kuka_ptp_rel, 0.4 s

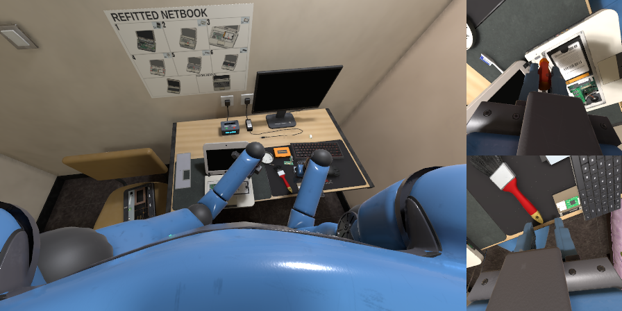R joints 28 -5 115 0 -110 -18, 358 -364 855, -1 1 -100, -18 -98 -1, 32. L joints -45 19 87 0 -105 -86, 409 -116 863, 0 0 -100, -76 66 0, 20. Torso joints 705. Base. Head -5 60. Camera 96 -6 1614, 49 -4 -87, -8 -100 0

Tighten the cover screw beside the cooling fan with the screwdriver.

L: PTP_REL {A1 0.01, A2 -0.05, A3 -0.98, A4 0.00, A5 1.01, A6 -0.01}
L: GRIP(0.1)
